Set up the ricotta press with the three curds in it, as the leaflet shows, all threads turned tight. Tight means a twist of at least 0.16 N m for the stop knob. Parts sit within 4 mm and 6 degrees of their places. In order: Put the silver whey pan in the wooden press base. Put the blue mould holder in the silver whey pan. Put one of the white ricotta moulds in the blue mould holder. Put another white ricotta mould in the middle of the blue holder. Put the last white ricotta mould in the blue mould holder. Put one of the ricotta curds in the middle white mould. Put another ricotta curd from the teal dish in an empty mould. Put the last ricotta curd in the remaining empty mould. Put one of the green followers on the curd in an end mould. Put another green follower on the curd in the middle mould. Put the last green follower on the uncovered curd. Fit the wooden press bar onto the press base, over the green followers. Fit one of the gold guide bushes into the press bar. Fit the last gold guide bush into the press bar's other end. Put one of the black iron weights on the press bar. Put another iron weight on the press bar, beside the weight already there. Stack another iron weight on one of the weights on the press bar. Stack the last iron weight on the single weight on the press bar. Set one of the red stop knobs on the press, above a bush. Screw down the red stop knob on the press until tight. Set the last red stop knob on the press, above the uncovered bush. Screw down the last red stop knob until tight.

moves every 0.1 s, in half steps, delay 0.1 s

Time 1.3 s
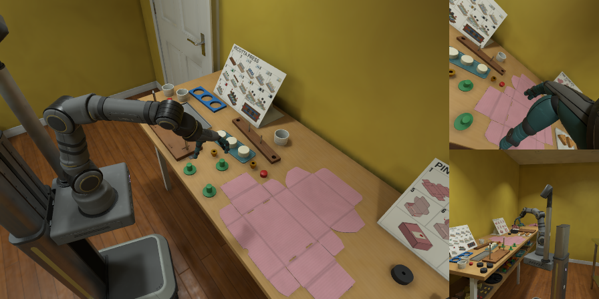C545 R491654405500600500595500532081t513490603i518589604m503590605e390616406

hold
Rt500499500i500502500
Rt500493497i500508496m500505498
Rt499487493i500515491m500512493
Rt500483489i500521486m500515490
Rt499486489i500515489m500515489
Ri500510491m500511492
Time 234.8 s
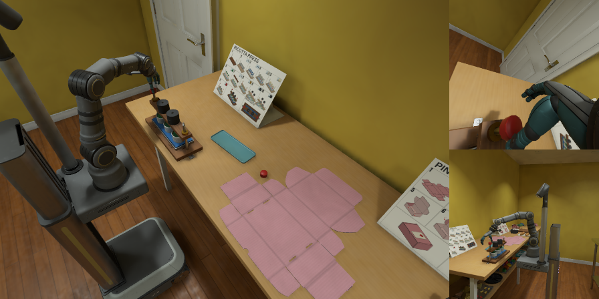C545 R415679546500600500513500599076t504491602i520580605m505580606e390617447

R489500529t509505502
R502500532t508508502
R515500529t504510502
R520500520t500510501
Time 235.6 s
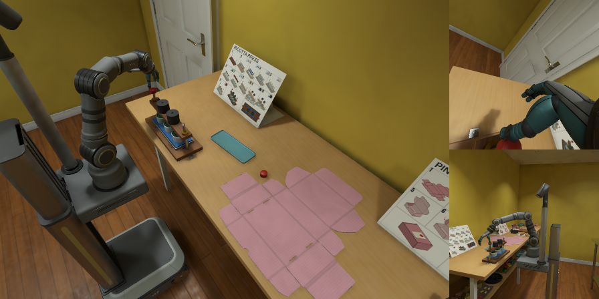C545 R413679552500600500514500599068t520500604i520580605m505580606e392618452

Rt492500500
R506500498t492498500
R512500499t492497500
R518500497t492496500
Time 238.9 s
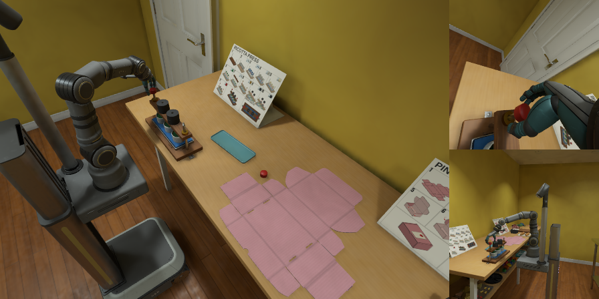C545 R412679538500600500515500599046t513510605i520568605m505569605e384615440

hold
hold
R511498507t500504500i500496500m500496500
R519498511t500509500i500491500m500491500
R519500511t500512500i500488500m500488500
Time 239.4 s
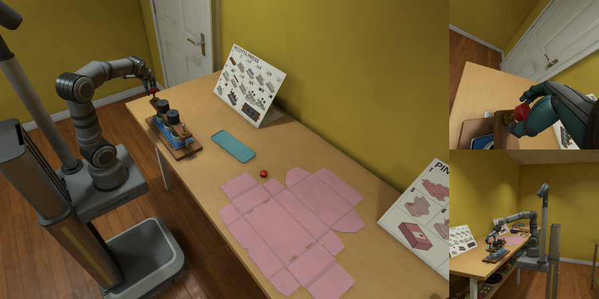C545 R412679538500600500515500599042t513512605i520566605m505567605e384615440

Rt500503500i500497500m500497500
R506500501500508500500t500507498i500496499m500497499
R504498499500516500500t501517495i499493498m500493497
R503498500500530500500t502526492i499488497m499488496
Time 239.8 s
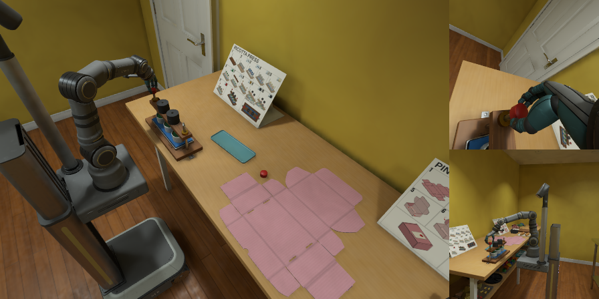C545 R414679539499600500517500599027t513520604i520558605m505559605e386615441

R503498500500538500500t502524492
R503498500500546500500t503525491i498488497m499488496
R504498499500550500500i498489497
R504498499500550500500t506525491m500487496
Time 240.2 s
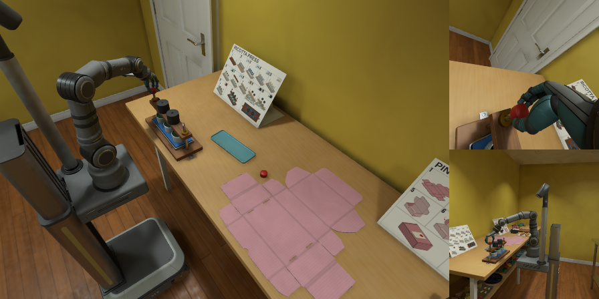C545 R414680539499600500537500593024t510521604i520556605m505559605e384615441

R504498499500550500500t507525491
R503498500500548500500
R503498500500546500500
R504496499500534500500t510524492
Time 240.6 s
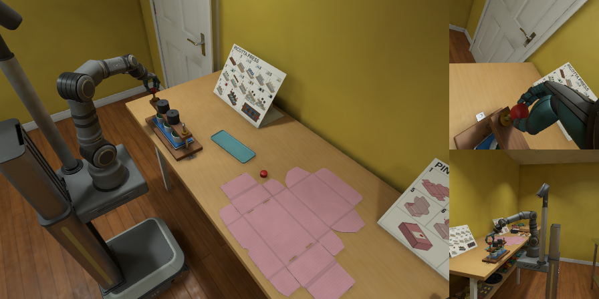C545 R414680539500600500560500580023t508522604i520556605m505558605e384615441

hold
Rt512523492i498491497m499489496
Rt512522493
Rt513522493
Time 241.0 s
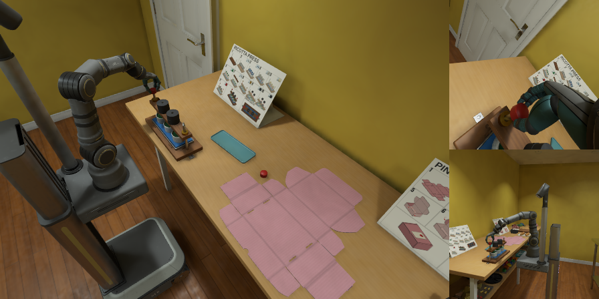C545 R414679539500600500569500573023t508522604i521556605m505558605e385615442

Rm500490496
Rt506511498i499495499m500495499
Rt499500500i500499500m500500501
Rt499499500i500501500m500501500
Rt500499500i500502500m500502500
Rt501499500i500502500m500502500
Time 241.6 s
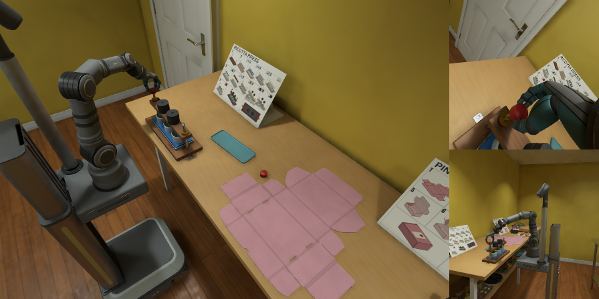C545 R414679539500600500569500572027t507519604i521557605m505559606e385615443

Rt501498500i500503500m500503500
Rt503492500i499508500m500508500
Rt504491500i499508500
Rt503494500
Rt502498500
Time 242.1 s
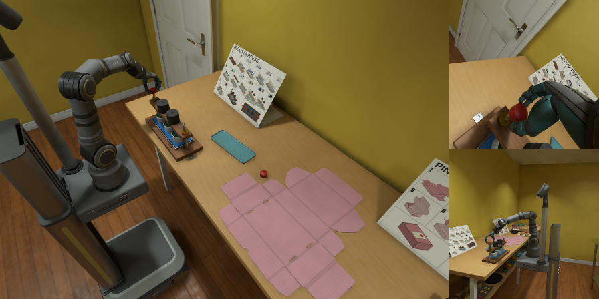C545 R414679539500600500569500572041t510512604i520565605m505566606e385615443

Ri500501500
Rt501501500i500501500
R503494498
R505482496
R516474488
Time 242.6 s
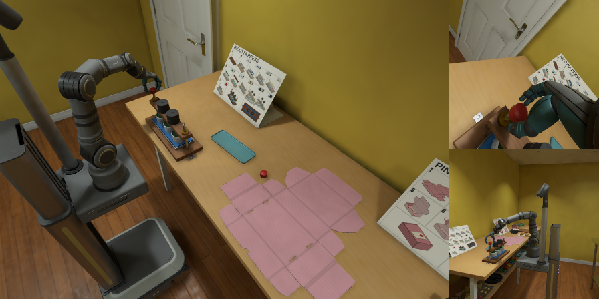C545 R414679539500600500569500572044t512511604i520567605m505568606e385615443

R533470477
R557474459500502500500
R582478442500506500500
R603484428500512500500
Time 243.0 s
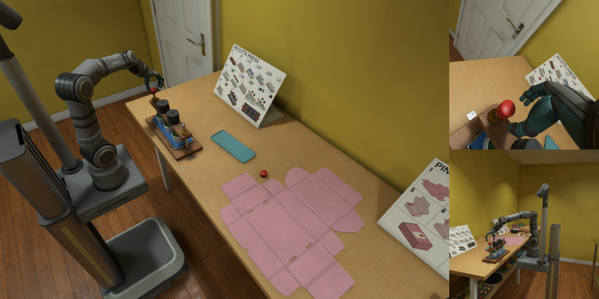C545 R420675535500600500570500572044t512511604i520567605m505568606e383615440

R616492421500516500500
R622500419500518500500
R624508419500520500500
R626514418500522500500
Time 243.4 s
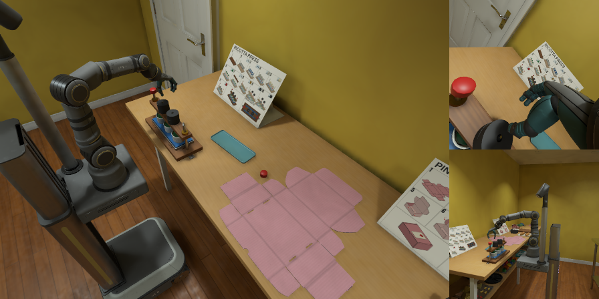C545 R438673523500600501575500566044t512511604i520567605m505568606e382615436

R626518418500524500500
R623522417500524500500
R623524417499524498500
R622528419499524498500
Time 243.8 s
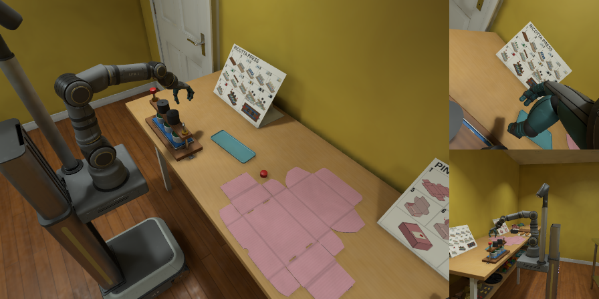C545 R458676510499600501583500556044t512511604i520567605m505568606e384615436

R622530419499526498500
R620534417500526500500
R620536417500526500500
R619538415500526500500
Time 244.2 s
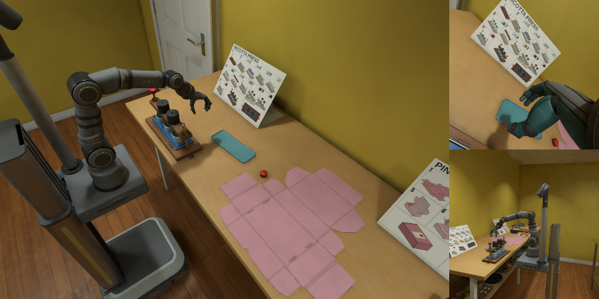C545 R477681496499600500590500543044t512511604i520567605m505568606e391616439

R618540417499526498500
R616542415499526498500
R615544416499524498500
R614546415500524500500
